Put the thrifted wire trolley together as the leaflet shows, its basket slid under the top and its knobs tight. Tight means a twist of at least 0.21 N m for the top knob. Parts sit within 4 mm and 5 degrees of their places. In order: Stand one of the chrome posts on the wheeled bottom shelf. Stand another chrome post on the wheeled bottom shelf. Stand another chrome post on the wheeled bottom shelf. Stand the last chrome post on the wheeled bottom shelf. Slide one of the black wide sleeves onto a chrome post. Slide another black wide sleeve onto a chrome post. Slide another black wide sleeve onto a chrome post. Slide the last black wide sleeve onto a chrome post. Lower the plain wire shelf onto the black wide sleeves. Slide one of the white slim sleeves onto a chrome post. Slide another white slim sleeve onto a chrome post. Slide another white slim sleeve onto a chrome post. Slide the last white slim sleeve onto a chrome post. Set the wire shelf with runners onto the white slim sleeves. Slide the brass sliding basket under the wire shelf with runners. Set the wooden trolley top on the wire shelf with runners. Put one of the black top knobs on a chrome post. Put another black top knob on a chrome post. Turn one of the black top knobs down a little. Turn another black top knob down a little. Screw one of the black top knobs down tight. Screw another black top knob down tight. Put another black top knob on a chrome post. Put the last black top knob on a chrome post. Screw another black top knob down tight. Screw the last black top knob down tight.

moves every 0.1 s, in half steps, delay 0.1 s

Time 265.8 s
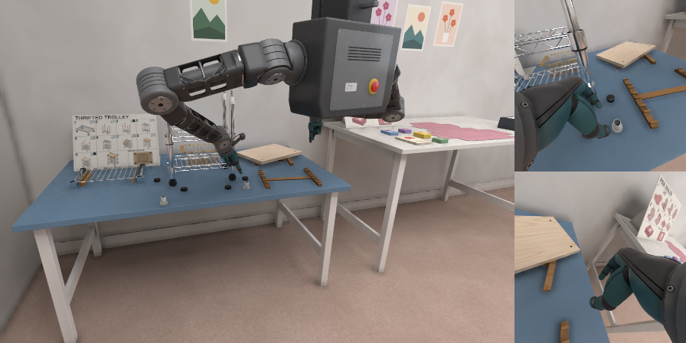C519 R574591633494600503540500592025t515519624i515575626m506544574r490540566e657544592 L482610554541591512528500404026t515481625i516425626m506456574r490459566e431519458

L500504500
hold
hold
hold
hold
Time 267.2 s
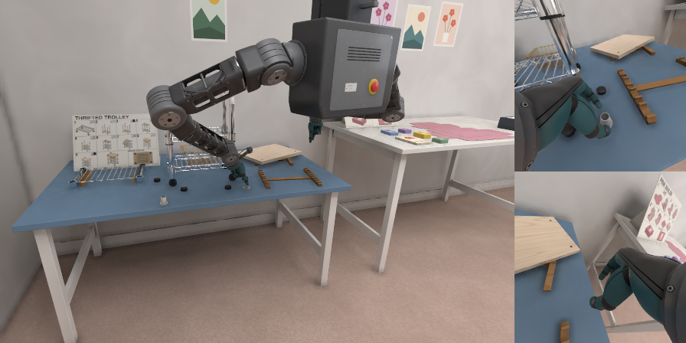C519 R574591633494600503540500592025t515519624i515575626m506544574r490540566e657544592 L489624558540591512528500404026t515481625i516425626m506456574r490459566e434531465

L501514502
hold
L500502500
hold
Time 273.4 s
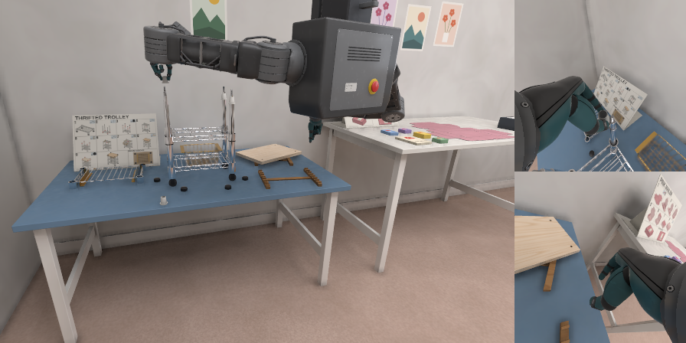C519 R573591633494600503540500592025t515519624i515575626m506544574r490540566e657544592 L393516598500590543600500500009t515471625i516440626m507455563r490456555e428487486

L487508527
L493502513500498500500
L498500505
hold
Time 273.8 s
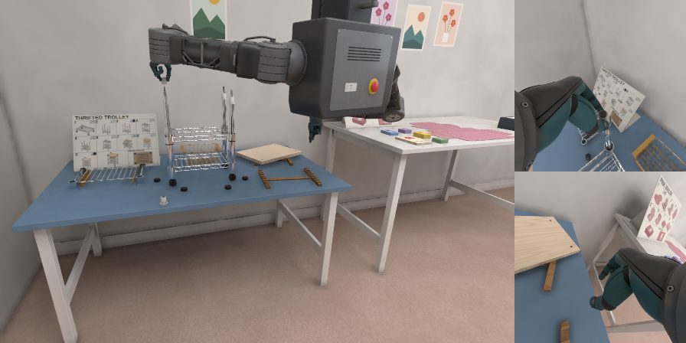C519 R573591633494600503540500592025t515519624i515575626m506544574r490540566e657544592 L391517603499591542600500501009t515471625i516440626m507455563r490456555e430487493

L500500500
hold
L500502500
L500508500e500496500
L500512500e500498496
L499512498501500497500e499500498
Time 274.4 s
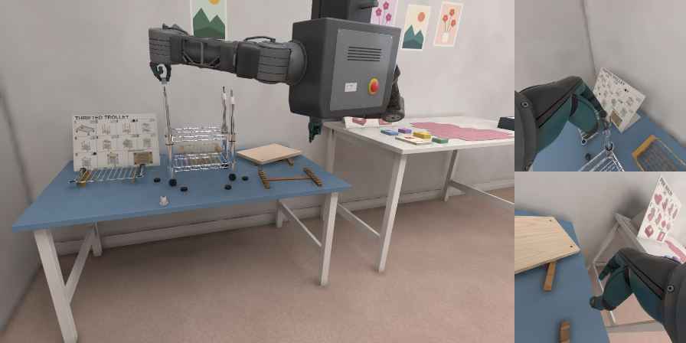C519 R573591633494600503540500592025t515519624i515575626m506544574r490540566e657544592 L391518603499591542600500501009t515471625i516440626m507455563r490456555e430487493

L497512499500500496500
L496512500501500493500
L494512501500502491500
L494512501500502491500t503487496
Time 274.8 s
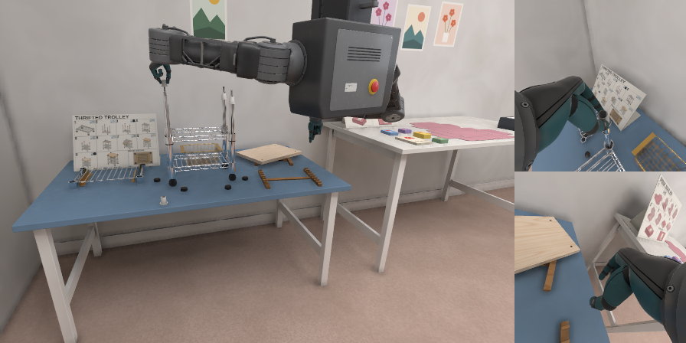C519 R573591633494600503540500592025t515519624i515575626m506544574r490540566e657544592 L391520603502591542600498501009t515471625i516440626m507455563r490456555e430488493

L494510501500500491500
L494510501502500490500
L493510499502500490500
L493512499500500491500
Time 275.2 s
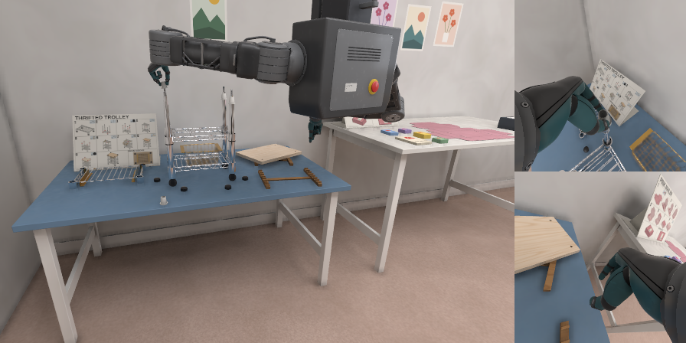C519 R573591633494600503540500592025t515519624i515575626m506544574r490540566e657544592 L390522603508590543600491501009t516471624i516440626m507455563r490456555e430489493

L496512500499500494500
L496512502499500494500t500487497
L497510499500500496500
L497508499500500496500
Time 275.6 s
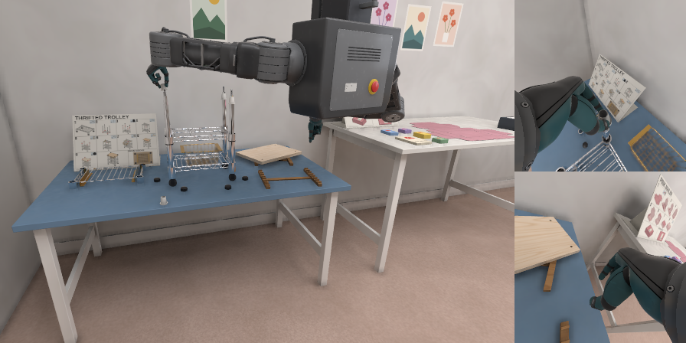C519 R573591633494600503540500592025t515519624i515575626m506544574r490540566e657544592 L389525603513590542599486501009t516471624i516440626m507455563r490456555e430490494

L497508499500500496500
L498508501
L498506501501500497500
L500506500501500502500
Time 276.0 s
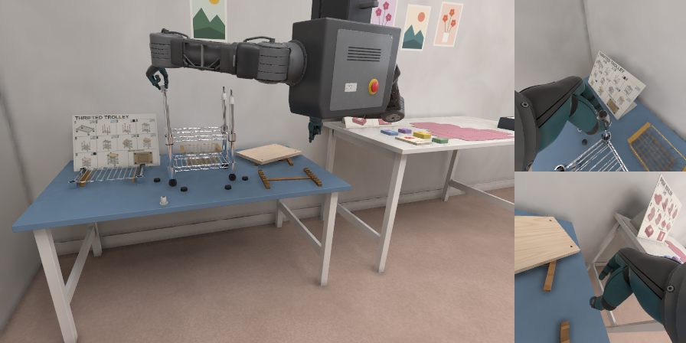C519 R573591633494600503540500592025t515519624i515575626m506544574r490540566e657544592 L388526603515589542599483501009t515472625i516440626m507455563r490456555e430490495

L506504499501500511500
L513504500500500521500
L516504500499498523500
L514506501499498523500
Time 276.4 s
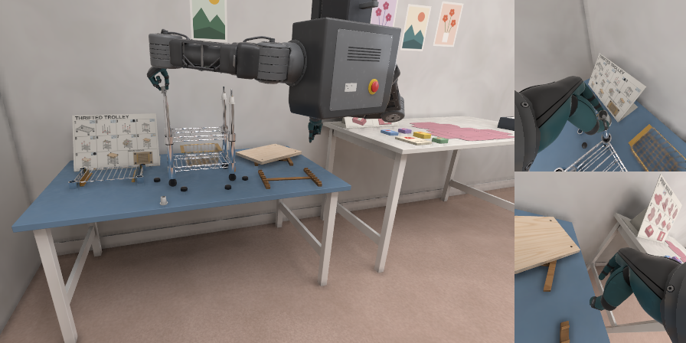C519 R573591633494600503540500592025t515519624i515575626m506544574r490540566e657544592 L389527603510590543599489500009t515471625i516440626m507455563r490456555e429491493

L509504500500500516500
hold
hold
hold
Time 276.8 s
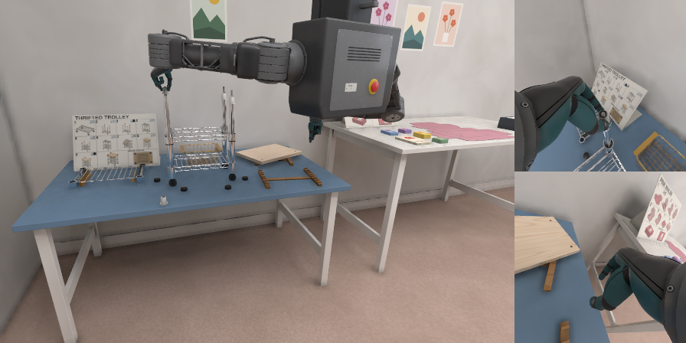C519 R574591633494600503540500592025t515519624i515575626m506544574r490540566e657544592 L391528603499591542600501501009t515471625i516440626m507455563r490456555e429491492

L500510500
L500520500
L500530500e499504503
L500530500
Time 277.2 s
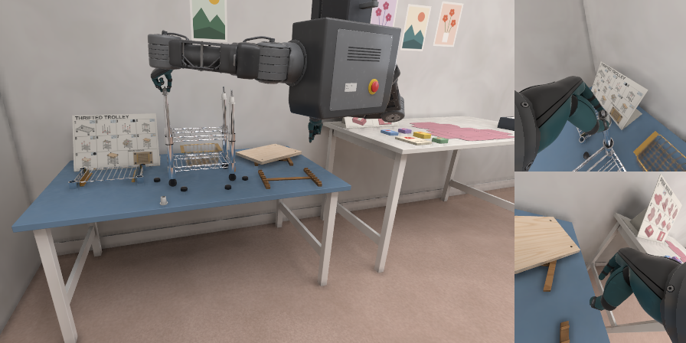C519 R573591633494600503540500592025t515519624i515575626m506544574r490540566e657544592 L391530603499591542600500500009t515471625i516440626m507455563r490456555e429492492

L500522500
L500514500
hold
hold
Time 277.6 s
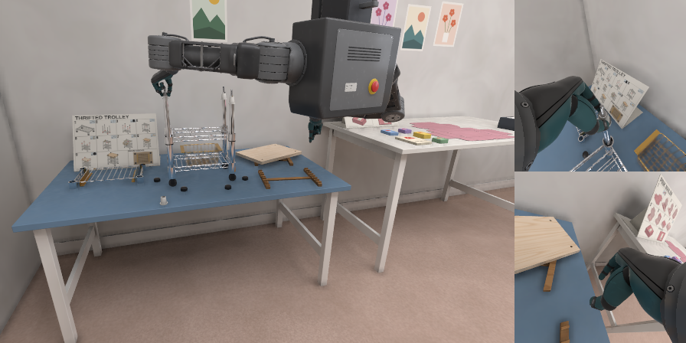C519 R573591633494600503540500592025t515519624i515575626m506544574r490540566e657544592 L391534603499591542600500500009t515471625i516440626m507455563r490456555e429493492

L500500500
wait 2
R504488507500498500500 Lt501493498i501506498
R508474516499496498500 Lt499500500i500501500
R515450528499494498500 Lt500502500i500498500
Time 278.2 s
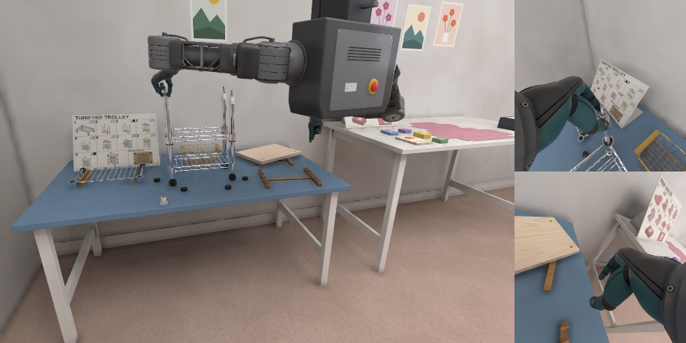C519 R574589633494600503539500592025t515519624i515575626m506544574r490540566e657543593 L391535603499591542600500500010t515472625i516440626m507455563r490456555e429493492

R518430538498494496500 L500498500t500504500i499496500
R521420543498492496500 L500494491t500510500i499488499m500500502r500501502
R521424543498492496500 L500490479t500511500i499485499m500503504r500503506
R518442534498492496500 L497484461t500505499i500490499m500500505r500503507
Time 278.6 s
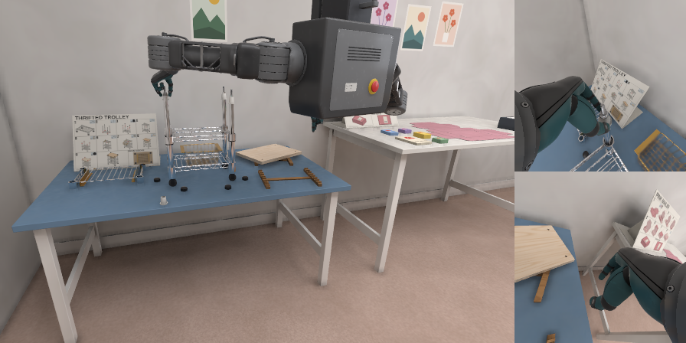C519 R578576641496600502534500594025t515519624i515575626m506544574r490540566e660537595 L391534602499591542600500500020t515479625i515432626m507455564r490457556e429493491

R514462522498494496500 L492482447500498500500m500500506r500502507
R506482511 L473484437497494499500t500498500i500501500m500500506r500500505
L453492434495490498500m500500505r500500503
L433504434490486498500m500500504e498496471
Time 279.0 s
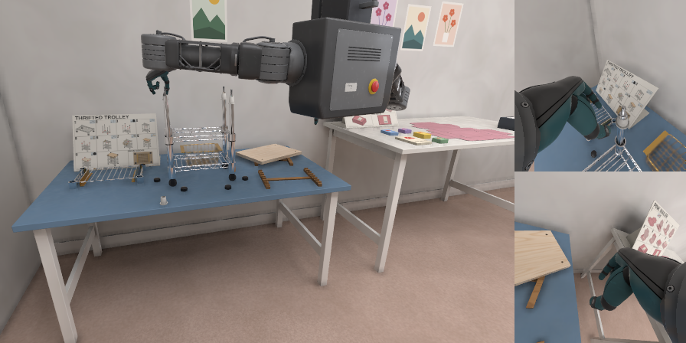C519 R580569645498600501531500595025t515519624i515575626m506544574r490540566e662532597 L388531591499591541600500503026t515481624i515425625m507456571r490460565e427492483

Re503494501 L426514438490484498500r500500501e501496481
L437514450491486500500
L459510465493490499500
L480506484
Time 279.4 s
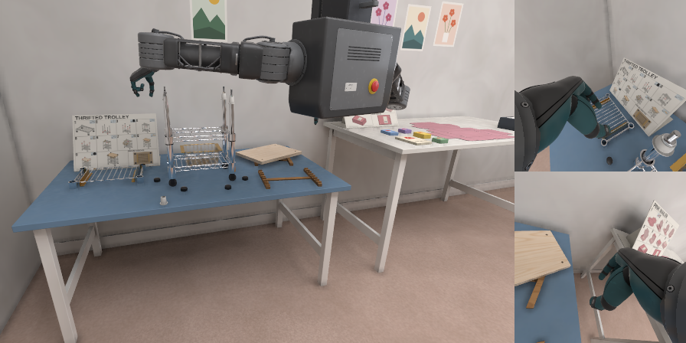C519 R580569645498600501531500595025t515519624i515575626m506544574r490540566e662531598 L375533580495593536599500513025t515481625i515426625m507456574r490460566e427492478

L492502493
hold
hold
B500501500
B502507496
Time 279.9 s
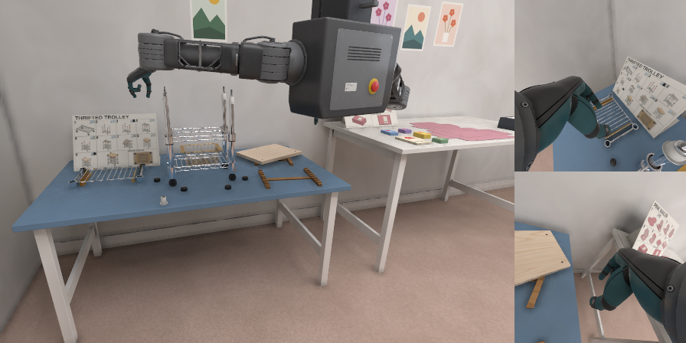C519 R580569645498600501531500595025t515519624i515575626m506544574r490540566e662531598 L373534578495594534599500514025t515481625i515426625m507456574r490460566e427492478

B505518488
B508532478
B511545470
B513556464
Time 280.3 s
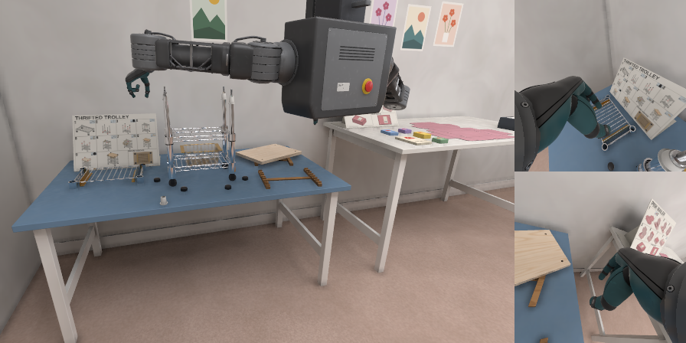C519 R578569642498600501535500594025t515519624i515575626m506544574r490540566e659531593 L369534583497594534599500510025t515481625i515426625m507456574r490460566e420492480

B514563459
B513567457
B510566457
B507563460
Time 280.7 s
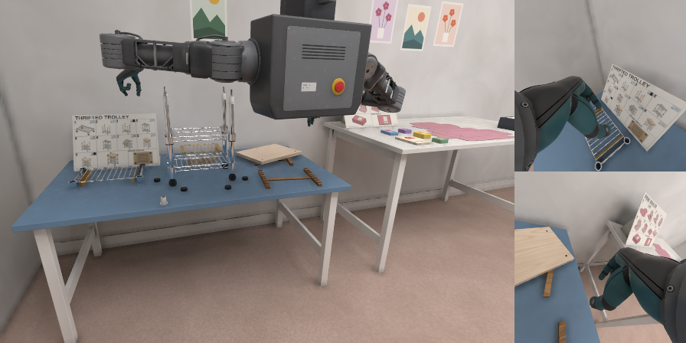C519 R569569631497600501545500589025t515519624i515575626m506544574r490540566e645531574 L354533596500594535600500499025t515481625i515426625m507456574r490460566e396492487

B505556464
B503546470
B502533478
R506498500 B501519487
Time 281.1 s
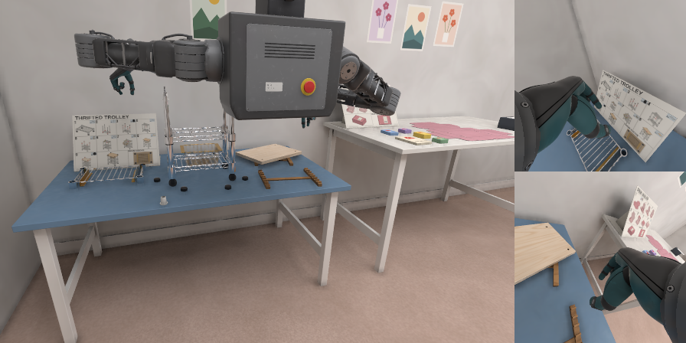C519 R561569619497600501553500585025t515519624i515575626m506544574r490540566e631531555 L344533606504594534599500489025t515481625i515426625m507456574r490460566e374492494

hold
hold
hold
hold
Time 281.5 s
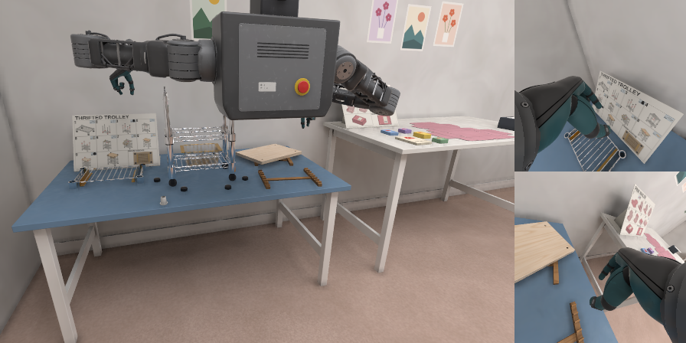C519 R561569618498600501555500584025t515519624i515575626m506544574r490540566e628531551 L344534608504594534599500488025t515481625i515426625m507456574r490460566e370492496

hold
hold
hold
hold
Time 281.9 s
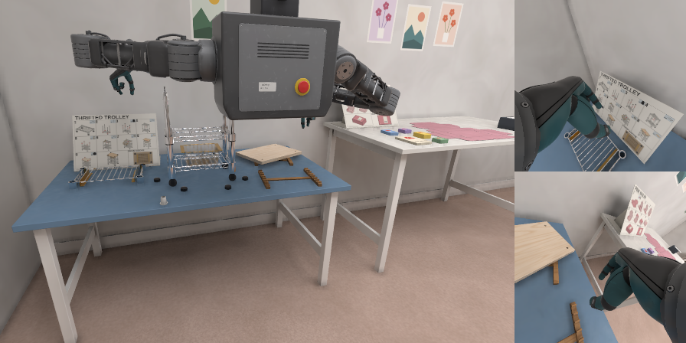C519 R561569618498600501555500584025t515519624i515575626m506544574r490540566e628531551 L344534608504594534599500488025t515481625i515426625m507456574r490460566e370492496

hold
hold
R500506500 L500506500
R500516500e500516500 L500516500e500516500
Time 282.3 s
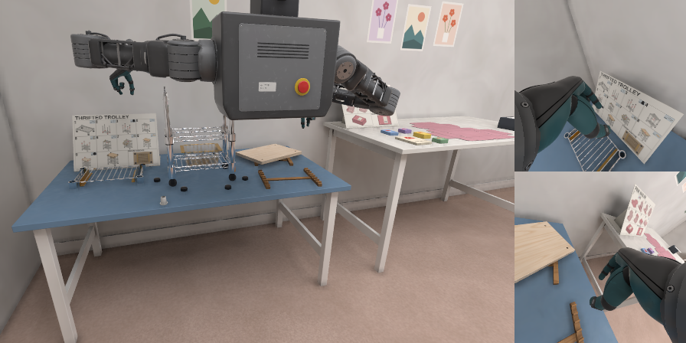C519 R561569618498600501555500584025t515519624i515575626m506544574r490540566e628531551 L344534608504594534599500488025t515481625i515426625m507456574r490460566e370492496

R500532500e500532500 L500532500e500532500
R500544500e500544500 L500544500e500544500
R500552500e500546497 L500552500e500546500
R500550500e500544497 L500550500e500544500
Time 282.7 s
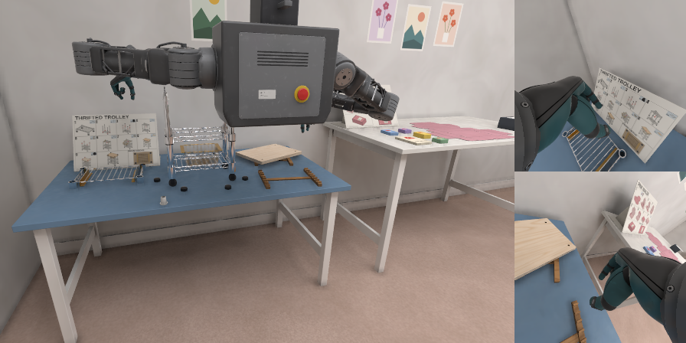C519 R561576618498600501555500584025t515519624i515575626m506544574r490540566e628536551 L344541608504594534599500488025t515481625i515426625m507456574r490460566e370497496

R500546500e501542499 L500546500e500542500
R500542500e501542501 L500542500e500542500
R500544500e500546500 L500544500e500546500
R500544500e500546500 L500544500e500546500
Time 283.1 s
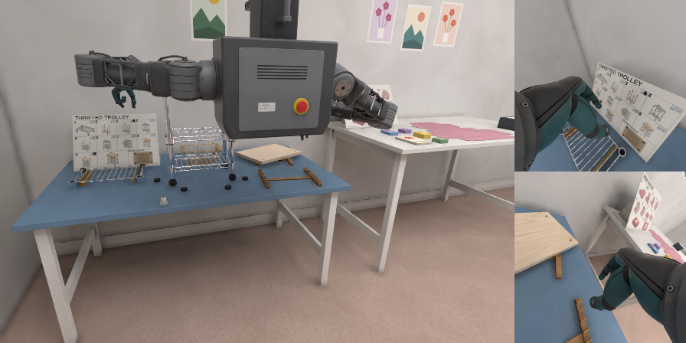C519 R561586618498600501555500584025t515519624i515575626m506544574r490540566e628545551 L344550608504594534599500488025t515481625i515426625m507456574r490460566e370506496

R500546500e500546500 L500544500e500546500
R500546500e500546500 L500544500e500546500
R500544500e500544500 L500544500e500546500
R500542500e500542500 L500544500e500544500
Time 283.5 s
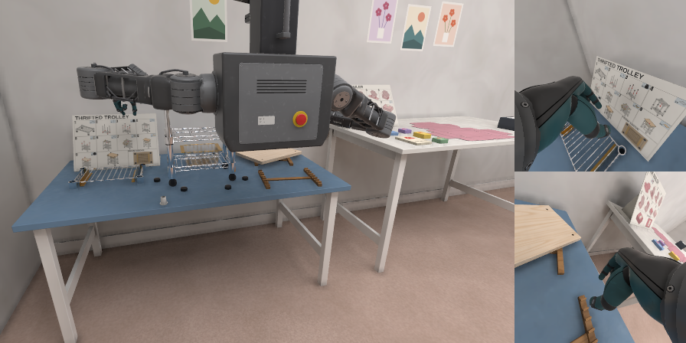C519 R561595618498600501555500584025t515519624i515575626m506544574r490540566e628554551 L344559608504594534599500488025t515481625i515426625m507456574r490460566e370515496

R500542500e500542500 L500544500e500542500
R500542500e500544500 L500542500e500542500
R500544500e500544500 L500544500e500544500
R500542500e500544500 L500542500e500544500
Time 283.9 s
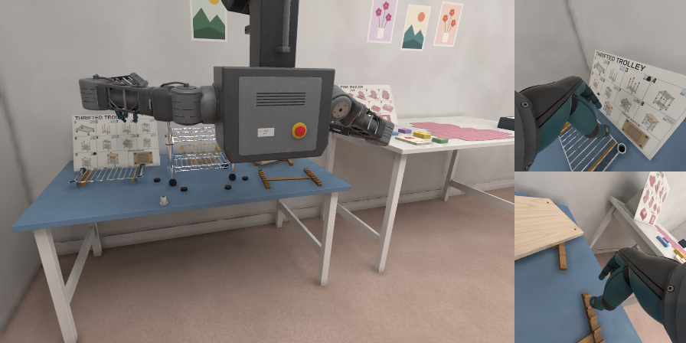C519 R561603618498600501555500584025t515519624i515575626m506544574r490540566e628563551 L344568608504594534599500488025t515481625i515426625m507456574r490460566e370524496

R500534500e500540503 L500534500e500540500
R500522500e500532503 L500522500e500530500
hold
hold
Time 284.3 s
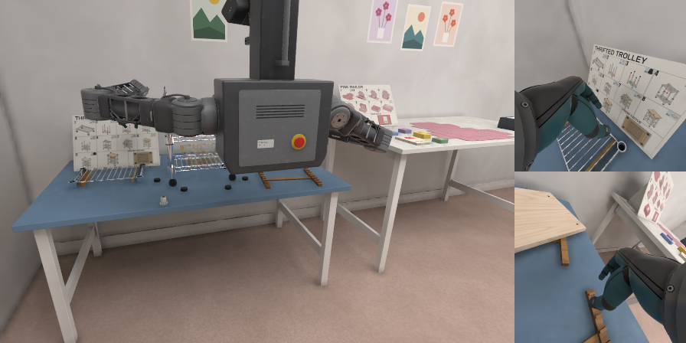C519 R561609618498600501555500584025t515519624i515575626m506544574r490540566e628571551 L344574608504594534599500488025t515481625i515426625m507456574r490460566e370532496

hold
hold
hold
L506506483501510499500
L514514465501520499500
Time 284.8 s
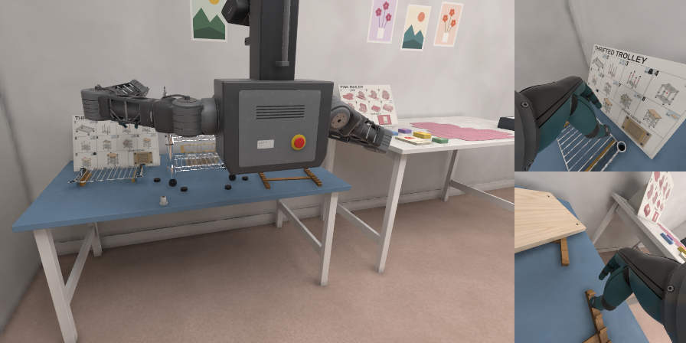C519 R561609618498600501555500584025t515519624i515575626m506544574r490540566e628571551 L344574608504594534599500488025t515481625i515426625m507456574r490460566e370532496

L522526433503538497500
L532534412503552494500
L540540394504562493500
L549542388504566493500
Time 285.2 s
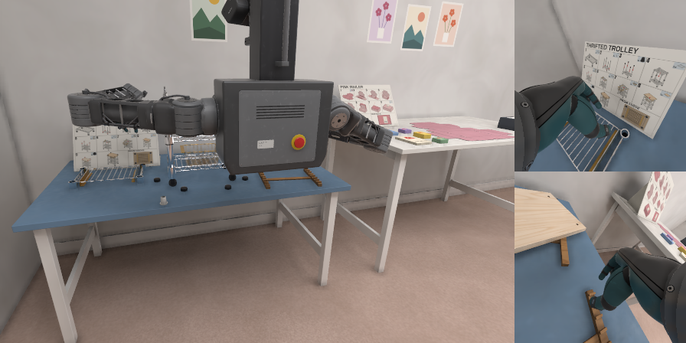C519 R561609618498600501555500584025t515519624i515575626m506544574r490540566e628571551 L349578597514593533594498465025t515481625i515426625m507456574r490460566e367535480

L556540387504564493500
L563536392504562493500
L568534395504558493500
Re500502500 L571532395504556493500e534510399
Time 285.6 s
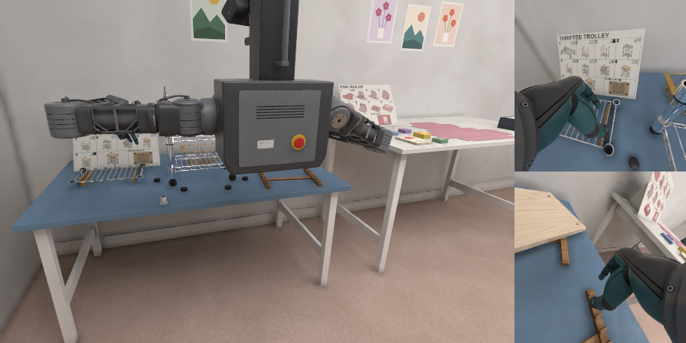C519 R561609618498600501555500584025t515519624i515575626m506544574r490540566e628571551 L360586574532591526571496429025t515481625i515426625m507456574r490460566e369538453

L573532393504556493500e538512406
L574534395504556493500e541516415
L570544396504556493500
L564550399503558492500
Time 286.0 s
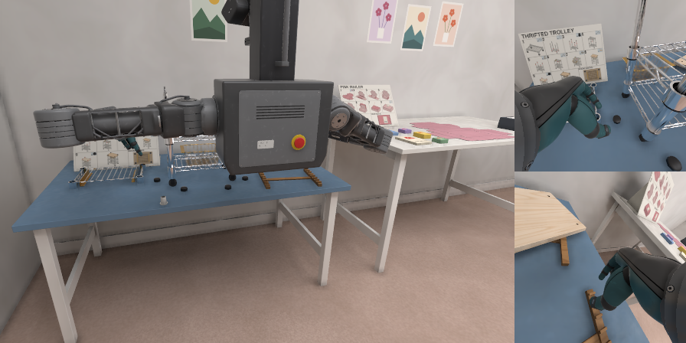C519 R561609618498600501555500584025t515519624i515575626m506544574r490540566e628571551 L375592553543589514539496408025t515481625i515426625m507456574r490460566e376540434

L560558400503558492500
L557564403503556494500
L554566405503554494500e525518468
L551560414503550494500
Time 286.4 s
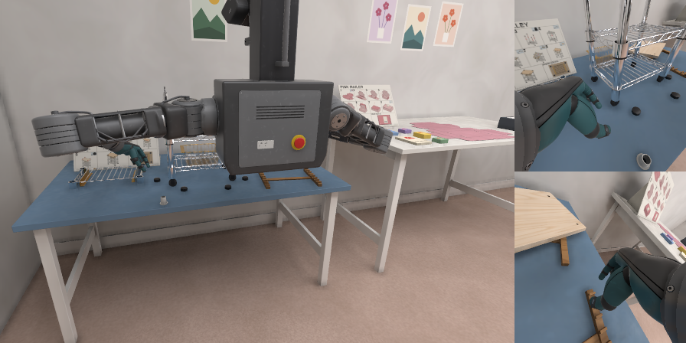C519 R561609618498600501555500584025t515519624i515575626m506544574r490540566e628571551 L388603532550587499502498400025t515481625i515426625m507456574r490460566e383542423

L539546433503540494500
L525532454502526496500
L512516478500514497500
hold
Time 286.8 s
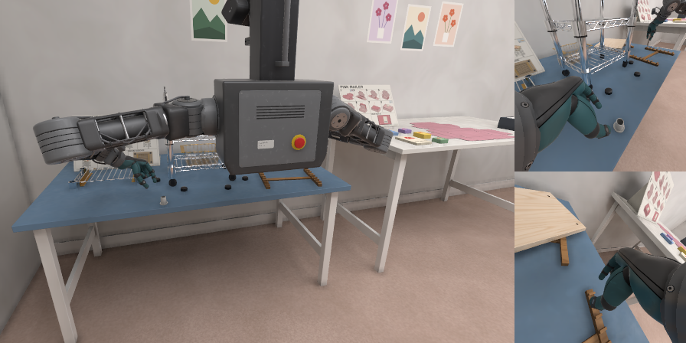C519 R561609618498600501555500584025t515519624i515575626m506544574r490540566e628571551 L396613518550585487475500403025t515481625i515426625m507456574r490460566e386544420

hold
L500500500
hold
hold
L507506499
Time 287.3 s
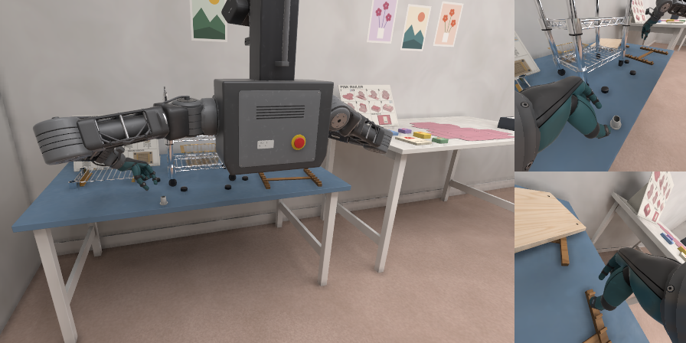C519 R561609618498600501555500584025t515519624i515575626m506544574r490540566e628571551 L397613517551585486472500404025t515481625i515426625m507456574r490460566e386544420

L516516499
L531528498
L541538497
L541542497
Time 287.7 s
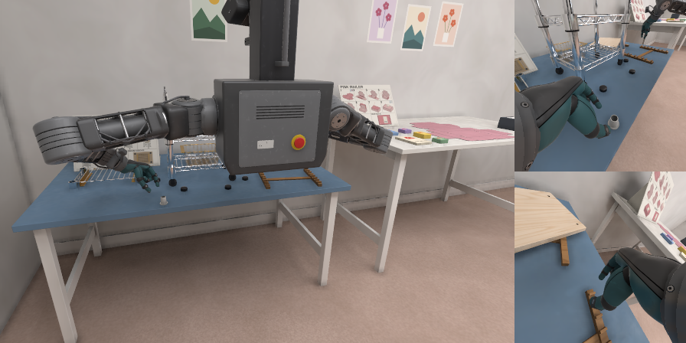C519 R561609618498600501555500584025t515519624i515575626m506544574r490540566e628571551 L400616516551585486472500404025t515481625i515426625m507456574r490460566e386544420

L531540498499500501500
L518536499
L510530499
L504524499
